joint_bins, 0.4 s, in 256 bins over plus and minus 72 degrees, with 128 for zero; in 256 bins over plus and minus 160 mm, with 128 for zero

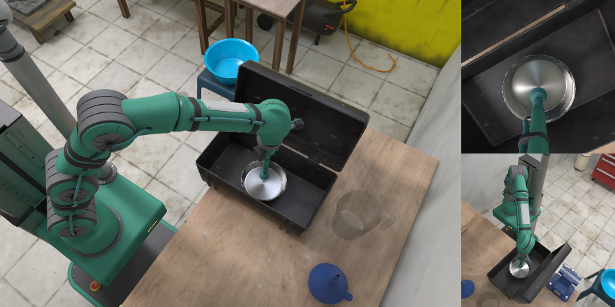R joints -50 23 6 89 -21 74 138, 424 431 73, 0 -1 -100, 95 -32 0, 40. Torso joints 514. Camera 620 -21 1065, -29 40 -87, 83 55 -2

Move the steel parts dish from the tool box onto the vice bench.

128 130 131 130 131 120 130 255 128
